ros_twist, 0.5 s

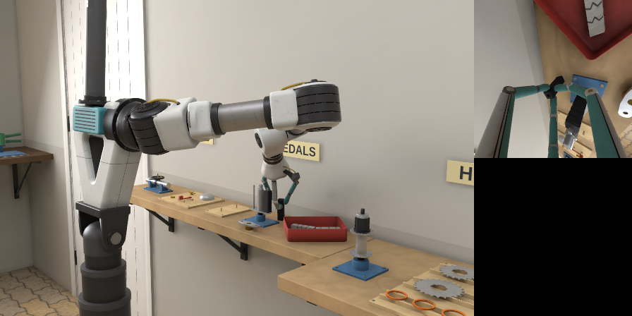R 551 -170 60, 51 28 -81, -77 56 -29, 15, tips 0 -14 199, 8 5 199, -15 10 199. Camera -689 -1216 469, 70 70 -16, 71 -71 0

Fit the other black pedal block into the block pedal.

twist: {linear: {x: -0.001, y: 0.000, z: 0.055}, angular: {x: 0.00, y: 0.00, z: 0.00}}
gripper: {position: 0.000}
thumb: {thumb_x: 0.000, thumb_y: 0.000, thumb_z: 0.000}
index: {index_x: -0.001, index_y: 0.003, index_z: 0.000}
middle: {middle_x: 0.000, middle_y: 0.000, middle_z: 0.000}
